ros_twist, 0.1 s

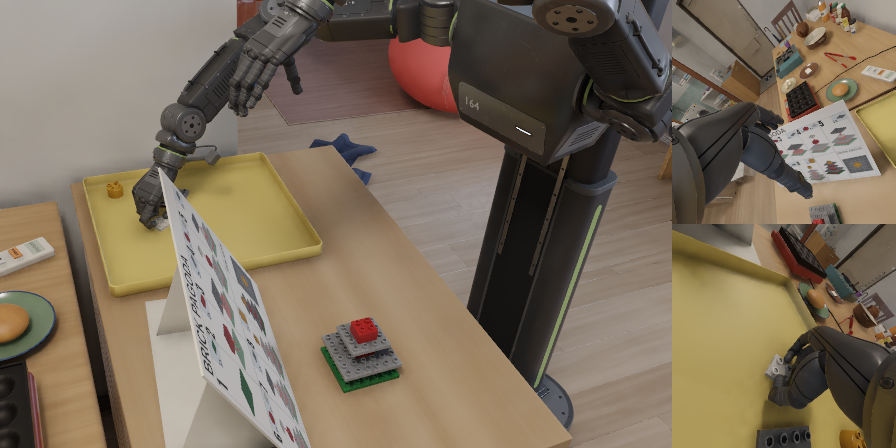R 588 -392 8, 0 0 -100, 94 35 0, 11, tips 14 23 91, 14 56 91, 6 36 62, -8 34 55, -17 32 50. L 565 -63 413, 0 0 -100, -100 0 0, 81, tips 13 10 103, 18 -89 104, 3 -90 105, -11 -90 102, -24 -88 86. Base. Camera 1047 652 828, -53 -61 -58, -79 61 8

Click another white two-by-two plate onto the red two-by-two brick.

right_twist: {linear: {x: 0.000, y: 0.000, z: 0.000}, angular: {x: 0.00, y: 0.00, z: 0.00}}
right_gripper: {position: 0.005}
right_thumb: {thumb_x: 0.000, thumb_y: 0.000, thumb_z: 0.000}
right_index: {index_x: 0.000, index_y: 0.000, index_z: 0.000}
right_middle: {middle_x: 0.000, middle_y: 0.000, middle_z: 0.000}
right_ring: {ring_x: 0.000, ring_y: 0.000, ring_z: 0.000}
right_little: {little_x: 0.000, little_y: 0.000, little_z: 0.000}
left_twist: {linear: {x: 0.000, y: 0.000, z: 0.000}, angular: {x: 0.00, y: 0.00, z: 0.00}}
left_gripper: {position: 0.081}
left_thumb: {thumb_x: 0.000, thumb_y: 0.000, thumb_z: 0.000}
left_index: {index_x: 0.000, index_y: 0.000, index_z: 0.000}
left_middle: {middle_x: 0.000, middle_y: 0.000, middle_z: 0.000}
left_ring: {ring_x: 0.000, ring_y: 0.000, ring_z: 0.000}
left_little: {little_x: 0.000, little_y: 0.000, little_z: 0.000}
cmd_vel: {linear: {x: 0.000, y: 0.000}, angular: {z: 0.00}}
